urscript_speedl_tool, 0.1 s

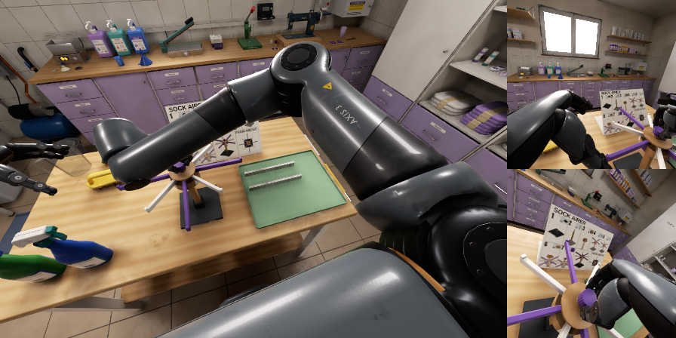R -230 431 359, 0 100 0, 41 0 91, 24, tips 17 26 124, 26 69 125, 6 63 124, -14 43 56. L -480 339 269, 63 72 30, 27 16 -95, 96, tips 17 13 122, 29 -106 123, 6 -107 125, -18 -107 121. Base. Head -20 52. Camera 716, 0 78 62, 100 0 0

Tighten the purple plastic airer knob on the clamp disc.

speedl(in_tool([0.005, -0.003, 0.008, 0.00, -0.01, -1.68]), a=5) # right
rq_move(184) # right
set_thumb([0.001, -0.017, 0.004]) # right
set_index([0.000, 0.000, 0.000]) # right
set_middle([0.000, 0.000, 0.000]) # right
set_ring([0.000, 0.000, 0.000]) # right
speedl(in_tool([0.000, 0.000, 0.000, 0.00, 0.00, 0.00]), a=5) # left
rq_move(0) # left
set_thumb([0.000, 0.000, 0.000]) # left
set_index([0.000, 0.000, 0.000]) # left
set_middle([0.000, 0.000, 0.000]) # left
set_ring([0.000, 0.000, 0.000]) # left
set_base([0.000, 0.000, 0.00])
set_head([0.00, 0.00])
